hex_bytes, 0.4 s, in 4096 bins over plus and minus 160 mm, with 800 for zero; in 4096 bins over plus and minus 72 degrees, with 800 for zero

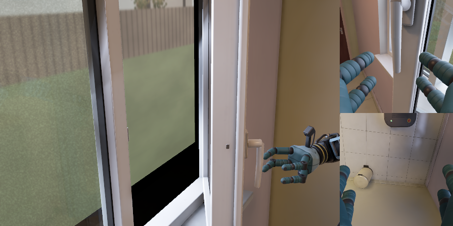R 648 209 542, 0 100 0, -91 0 42, 112, tips 19 -66 131, 19 66 131, -19 66 131, -19 -66 131. L 264 419 844, -88 1 -48, -48 -3 88, 55, tips 19 36 131, 19 -36 131, -19 -36 131, -19 35 131. Camera 1804, -1 30 96, 100 3 0

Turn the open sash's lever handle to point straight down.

done
